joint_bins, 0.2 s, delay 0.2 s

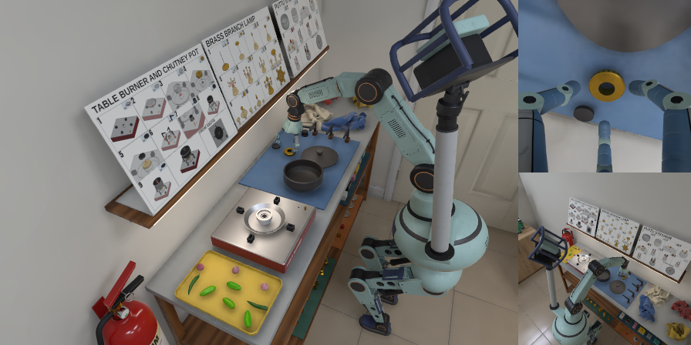R joints 12 26 81 5 53 -93, 571 -113 883, 16 -1 -99, 19 98 2, 71, tips 0 -43 147, 38 21 146, -37 21 146. Torso joints 143. Base. Camera 28 1108 1791, 40 -67 -62, -88 -46 -7

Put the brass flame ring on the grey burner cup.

127 139 114 125 144 131 123 128 128 128 128 128 128 129 128 128 128 128 128 128
